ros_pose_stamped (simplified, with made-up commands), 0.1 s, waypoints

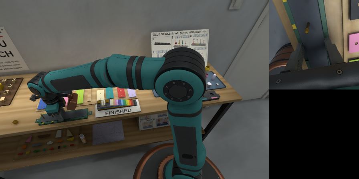R 438 579 803, 0 -1 -100, 100 -7 0, 43. Camera -89 344 1448, 67 -21 -71, -27 -96 2
pose: {position: {x: 0.4380, y: 0.5794, z: 0.8026}, orientation: {x: 0.733, y: 0.681, z: -0.003, w: 0.005}}
gripper: {position: 0.0434}

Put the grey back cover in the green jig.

pose: {position: {x: 0.4377, y: 0.5793, z: 0.8021}, orientation: {x: 0.735, y: 0.678, z: -0.005, w: 0.004}}
gripper: {position: 0.0534}
